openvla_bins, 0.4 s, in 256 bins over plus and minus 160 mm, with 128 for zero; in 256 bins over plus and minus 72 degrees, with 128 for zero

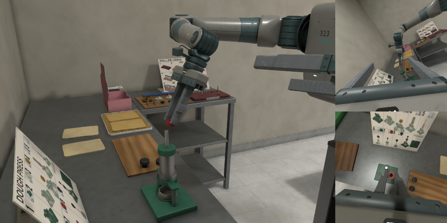R 12 25 849, -39 92 9, -48 -29 83, 26. L 221 -73 529, -61 -18 77, 74 23 64, 128. Base. Camera 583, -1 -95 -33

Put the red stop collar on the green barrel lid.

130 127 119 128 126 127 1 128 128 128 128 128 128 255 128 128 128
